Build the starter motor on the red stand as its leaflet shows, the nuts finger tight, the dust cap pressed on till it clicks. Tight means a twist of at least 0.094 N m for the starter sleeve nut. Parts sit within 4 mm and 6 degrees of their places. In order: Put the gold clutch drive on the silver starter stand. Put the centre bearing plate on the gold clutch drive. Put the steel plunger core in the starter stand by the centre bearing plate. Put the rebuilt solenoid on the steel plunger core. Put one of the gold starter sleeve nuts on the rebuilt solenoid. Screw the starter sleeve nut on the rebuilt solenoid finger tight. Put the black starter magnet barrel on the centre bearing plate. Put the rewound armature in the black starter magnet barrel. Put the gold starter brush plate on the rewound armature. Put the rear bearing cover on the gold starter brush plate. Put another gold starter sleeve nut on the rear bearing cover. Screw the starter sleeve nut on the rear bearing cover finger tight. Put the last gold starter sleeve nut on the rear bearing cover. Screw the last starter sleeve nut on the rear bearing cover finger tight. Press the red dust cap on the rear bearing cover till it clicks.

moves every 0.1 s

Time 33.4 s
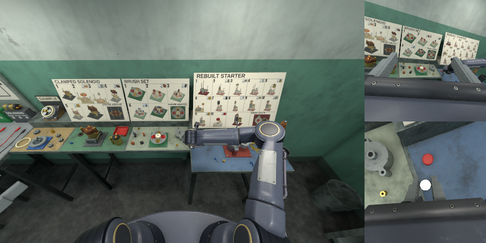C545 R523678377513586550597500474023e585599327 L408575280531507595594479471110e457566185 E500545

R501486499
R500471499
R500459500500499500500
R501449500500494500500e510472486
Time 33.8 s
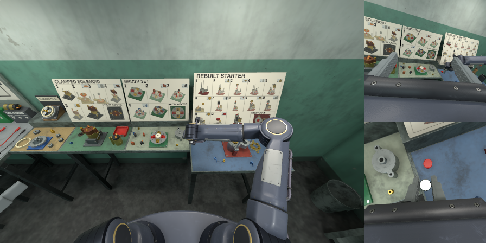C545 R524665377513586550597500476022e586593324 L408575280531507595594479471110e457566184 E500545

R503447500500489500500e517474482
R506449499500485500500e521476479
R509452499500482500500e524478476
R513456499500480500500e527482474
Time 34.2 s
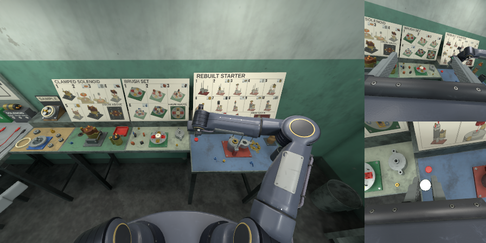C545 R526645377501586551600500498022e594583316 L408575280531507595593479471110e457566185 E500545

R517458499500480500500e528486472
R522461499500480500500e530491471
R526465499500481500500e530496471
R532470498501481500500e531501471
